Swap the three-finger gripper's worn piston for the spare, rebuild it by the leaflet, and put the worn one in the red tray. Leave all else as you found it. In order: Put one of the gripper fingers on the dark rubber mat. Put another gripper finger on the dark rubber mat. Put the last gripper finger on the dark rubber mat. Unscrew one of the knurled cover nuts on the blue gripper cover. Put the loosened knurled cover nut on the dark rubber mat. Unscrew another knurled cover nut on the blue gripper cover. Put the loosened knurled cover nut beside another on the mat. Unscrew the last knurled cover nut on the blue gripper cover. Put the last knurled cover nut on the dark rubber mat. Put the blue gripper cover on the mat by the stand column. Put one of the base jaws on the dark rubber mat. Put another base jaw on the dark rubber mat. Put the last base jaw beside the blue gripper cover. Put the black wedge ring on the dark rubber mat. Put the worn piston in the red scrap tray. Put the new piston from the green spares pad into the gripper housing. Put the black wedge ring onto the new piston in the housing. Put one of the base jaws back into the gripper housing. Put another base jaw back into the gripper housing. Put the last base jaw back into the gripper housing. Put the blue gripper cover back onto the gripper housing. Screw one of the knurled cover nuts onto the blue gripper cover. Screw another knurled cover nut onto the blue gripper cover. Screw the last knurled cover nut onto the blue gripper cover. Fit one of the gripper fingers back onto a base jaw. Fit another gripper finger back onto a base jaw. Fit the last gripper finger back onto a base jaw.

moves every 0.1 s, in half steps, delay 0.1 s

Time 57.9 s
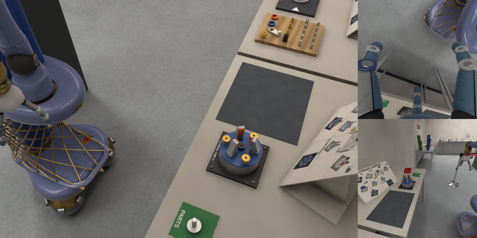C552 R376694405500600500543500590142t500418647i571541647m429541647e348626481

hold
R500496500
R500484500e500484500
R500468500e500466500
R500456500e500456500
R500450500e500458500
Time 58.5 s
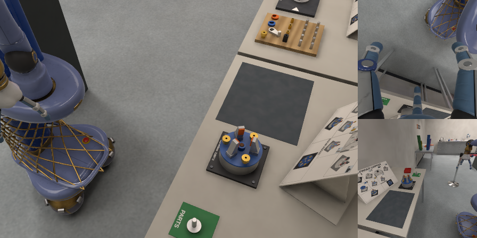C552 R376689405500600500543500591142t500418647i571541647m429541647e348622482

R500450500e500458500
R500454500e500458500
R500458500e500458500
R500460500e500458500
R500458500e500458500
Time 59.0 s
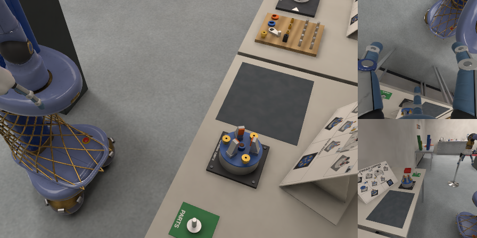C552 R376675405500600500543500591142t500418647i571541647m429541647e348608482

R500458500e500460500
R500462500e500460500
R500472500e500460498
R500486500e500474498
hold
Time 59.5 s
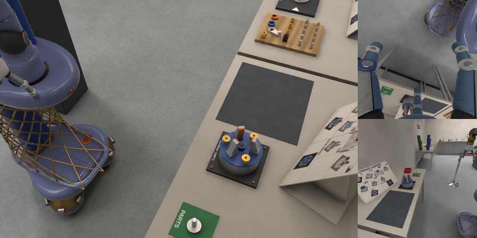C552 R376666405500600500543500590142t500418647i571541647m429541647e348598481

hold
hold
hold
R520492516500512500500t500502500i499499500m501499500
R541488537500526500500t500507500i494497500m506497500
R565494560500540500500t500512500i490494500m510494500
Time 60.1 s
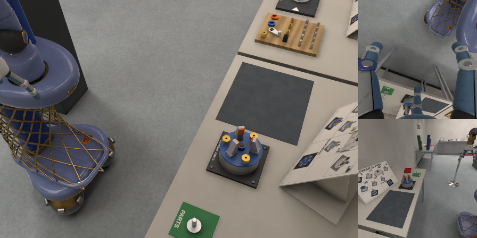C552 R377666407500600500546500589142t500419647i571541647m430541647e348598482

R582504576500552500500t500511500i490495500m510495500
R590512584500558500500t500509500i491495500m509495500
R592516586500560500500t500506500i491495500m509495500
R592520584502560498500t500505500i491494500m509494500
R592522584502560498500t500505500i491495500m509495500
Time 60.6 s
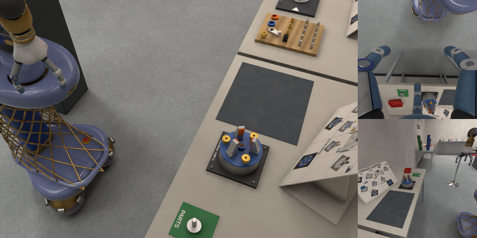C552 R399667427499600499582501557115t500434647i556533647m444533647e349598491

R592526586502560498500t500506500i491495500m509495500
R592528584500558498500t500507500i490495500m509495500
R592530584500558498500t500508500i491494500m509494500
R592532582502558498500t500508500i490494500m510494500
R590536582502556498500t500508500i490494500m510494500
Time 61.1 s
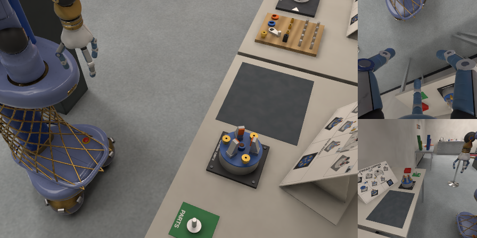C552 R424675450499600499600501504088t500443647i543525647m457525647e353598487

R584538576500554496500t500508500i489494500m511494500
R564538562500542496500t500509500i489494500m511494500
R543534539502526498500t500512499i495497499m505497499
R520520518502512498500t500512499i495497499m505497499
Rt500512500
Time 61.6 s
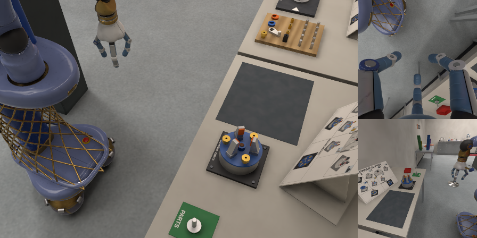C552 R443685468499600500593501462057t500457647i529517647m471517647e365601476

R500500500t500503499i492496498m508496498
Rt500516494i476486489m524486489
Rt500503500i501500500m500500501
Rt500512497i490494496m510494496
Rt500495503i513507505m487507505 B501500500
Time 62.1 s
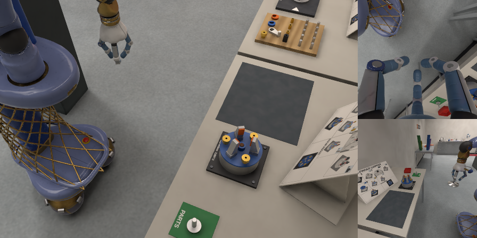C552 R444686469500600500592500461021t500475643i513508641m487508641e366602476

Rt500496502 B504500500
Ri510506504 B508499500
B512498500
B516498500
B521498500
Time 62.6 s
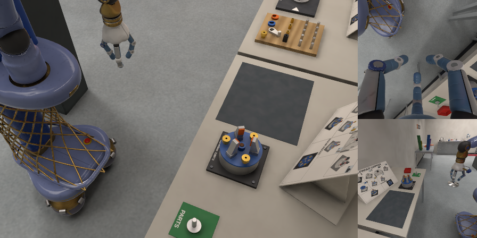C552 R447686467500600500592500461043t500470646i525515647m475514646e369602474

B524498501
B528497501
B532496501
B535496500
B538496500
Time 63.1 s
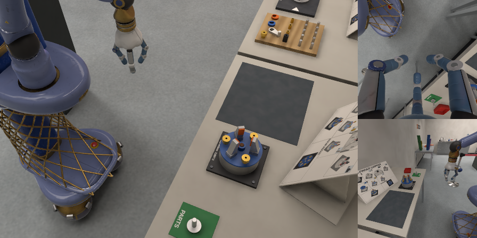C552 R459686460500600500592500461043t500470647i526515647m474515646e381602467

B540496501
B543495501
B545495501
B546495501
B547495501
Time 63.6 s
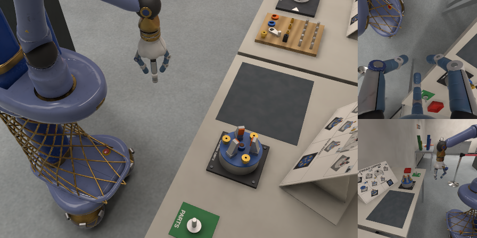C552 R480686447500600500592500461043t500470647i526515647m474515646e404602453

B548495501
B549495500
B548495500
B548495501
B547495501
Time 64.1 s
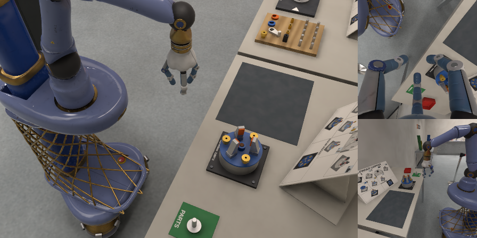C552 R501686435500600500592500461043t500470647i526515647m474515646e423602442

B547495501
B545495501
B543495501
B541495500
B539496500
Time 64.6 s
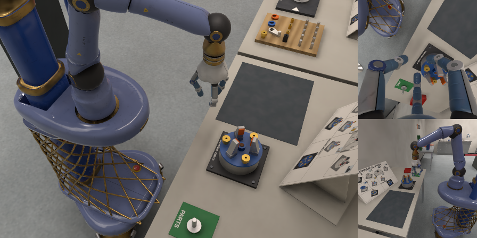C552 R522686422500600500592500462043t500470647i526515647m474515646e444602429

B536496501
B532497501
B529497500
B526497500
B522497501
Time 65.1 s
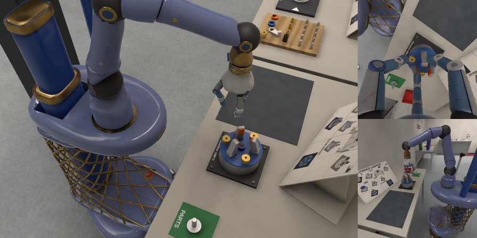C552 R540686412500600500592500462043t500470647i526515647m474515646e463602417

B518498500
B514499500
B510499500
hold
hold
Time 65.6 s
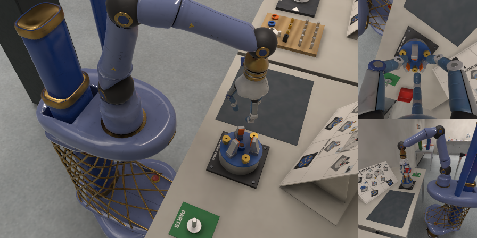C552 R547686408500600500592500462043t500470647i526515647m474515646e469602414

hold
hold
hold
hold
R496516496t500502500i498499500m501499500
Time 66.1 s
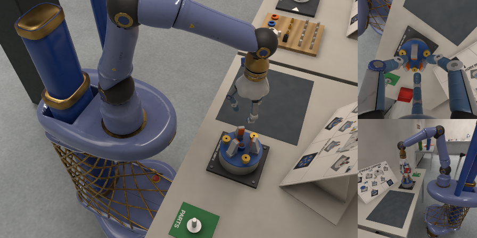C552 R547686408500600500592500462043t500470647i526515647m474515646e469602414

R492534490t500505500i495497500m504498500
R490544488500502500500
R490548488t500505500i495497500m504498500
R492548492t500505500i495497500m504498500
R496548496t500505500i495497500m504498500
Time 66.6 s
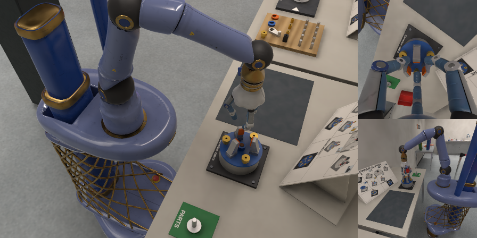C552 R545696405500600500592500461033t500476647i520512647m478512646e470603412

R500546500t500505500i495497500m504498500
R500540500t500505500i495497500m504498500
R500520500t500505500i495497500m504498500
R498506500t500499500i500500499m504498500
Rt500499500i500499499m504498500
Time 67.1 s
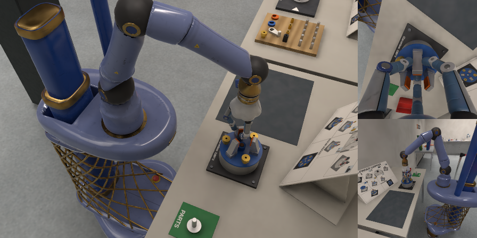C552 R545705405500600500592500461022t500482647i516510648m483510646e473604409

Rt500506498i491494496m505497498
Rt500515494i482489491m514492492
Rt500518492i478487488m517490489
Rm517490489
Ri480486488
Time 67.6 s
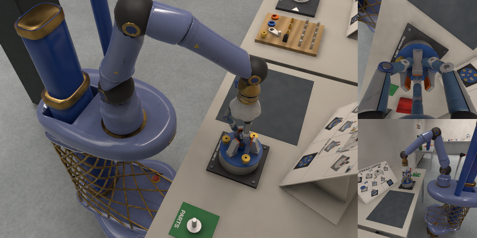C552 R545706405500600500592500461018t500483647i514510647m485509646e473604409

hold
R500496500
R500490500
R502470500
R506448502t500518490i478484485m519489488
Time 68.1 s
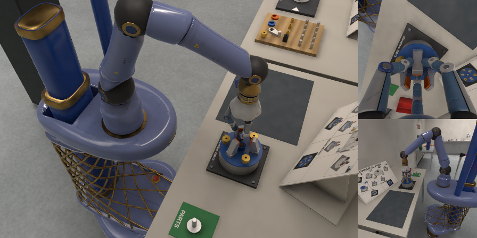C552 R545703405500600500592500461018t500483647i514510647m486508646e472603410

R528446511t500516492i481485487m516491490
R557458521t500518490i479484485m519490488
R587488534t500520489i476482483m521488486
R603520543t500522488i474481481m523487485
R609544545
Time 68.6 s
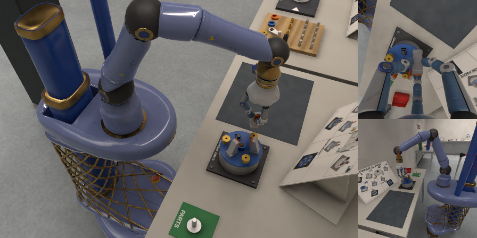C552 R562696412499600500592501461017t500483646i514510647m486508645e485610407

R603556543t500521488
R597568538
R587578536e588578504
R565580528
R540574517
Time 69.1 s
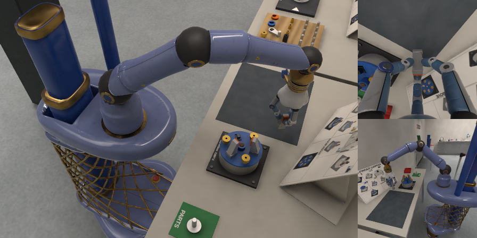C552 R585713421498600500592502461017t500484646i514510647m486508645e507626407

R518554508
R506528502
R500512500
Ri474480481
hold
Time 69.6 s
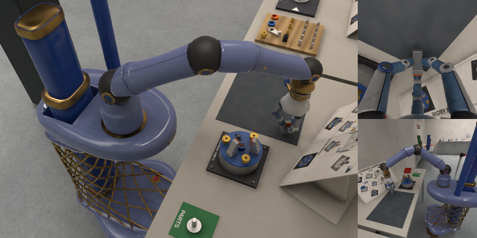C552 R589722422499600500592501461017t500484646i514510647m486508645e513634408

hold
Rt500511495i486489492m512493494
Rt500501500i499500500m501500500
R500502500500498500500t500499500i501500500m499500500
Rt500499500i501501500m499501500
Rt500498499i502500499m499501499
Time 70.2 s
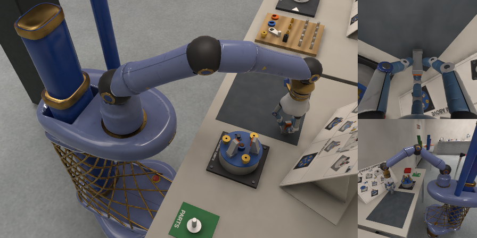C552 R589722422500600500592500462021t500481647i515511648m484509646e513633408

R500496500t500498499i502501499m498501499
R500480500t500492499i509504499m492505500
R500464500t500489500i511505500m490506501
R500454500t500491500i508503500
R496448496t500496500
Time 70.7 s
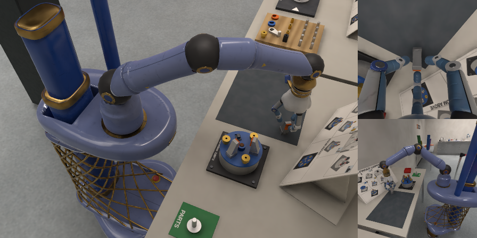C552 R589716422500600500592500462042t500470646i525515647m475514646e512631408

R478448481
R459448465
R439452448
R428454436
R422458432500502502500
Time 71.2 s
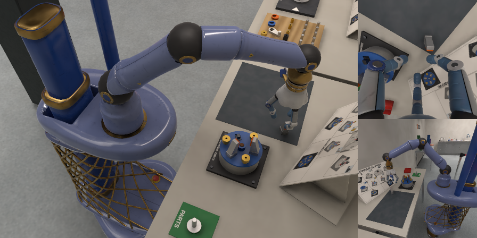C552 R576702412501600500592499462044t500470646i526515647m474515646e498619405

R420464430e424456480
R418470428500502502500
R424480432
R441494449500502502500
R461508467
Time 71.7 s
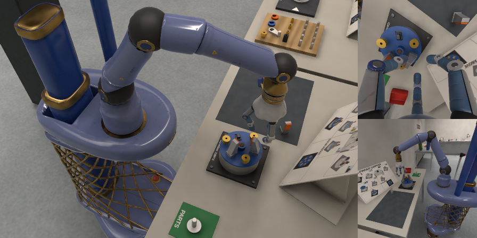C552 R557696395501600500592499460044t500470646i526515647m474515646e481609402

R480508484
R494502496
hold
hold
R500512498t500504500i496498500m504498500
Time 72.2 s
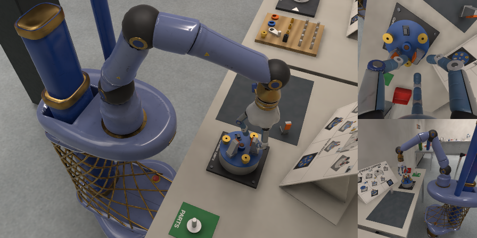C552 R554697392500600500592500460044t500470646i526515647m474515646e478608403

R500522498
R500526500500498500500i496498500m504498500
R500526500t500504500i496497500m504498500
R500526500i496497500m504498500
R500524500t500504500i496497500m504498500
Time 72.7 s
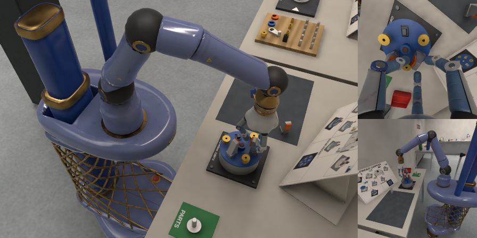C552 R554704392500600500592500461032t500476646i520512647m479512646e480609401

R500514500t500504500i496498500m504497500
Ri495498500m504497500
Rt500504500i495498500m504497500
Rt500504501i498499500m504498500
Ri500500499m500501500
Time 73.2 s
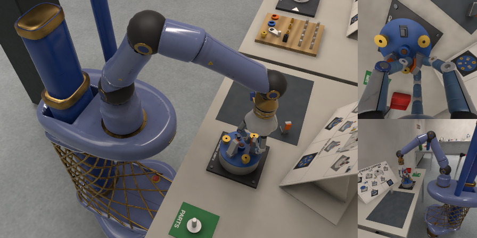C552 R554706392500600500592500461022t500481647i516509647m483509647e480610400

Rt500503498i493496496m506497497
Rt500510494i482490490m516490491
Rt500517491i475486485m524486485
Rm523487486
R498496500t500513494i481491490m519491490
R500488500
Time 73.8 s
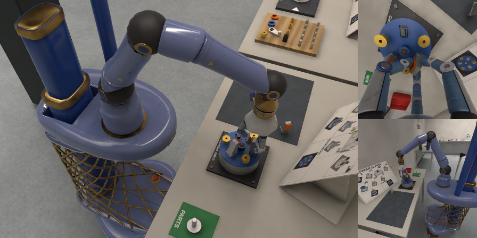C552 R554706392500600500592500461018t500483646i515508646m484508646e480610400

R500468502m519491489
R504446506t500514492i478489487m522490487
R519444526t500512494i481491489m519491489
R539458555t500513493i479490488m520491488
R556486581t500515492i477488486m523489486
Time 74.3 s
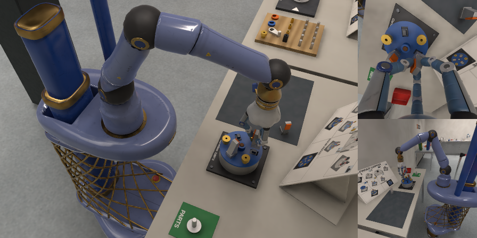C552 R557695396500600500592500461018t500483645i515508646m485508646e481608404

R566514596t500517491i475487484m525488484
R570532600t500518490i473487482m526487482e570536510
R568542600
R566552598
R564556596
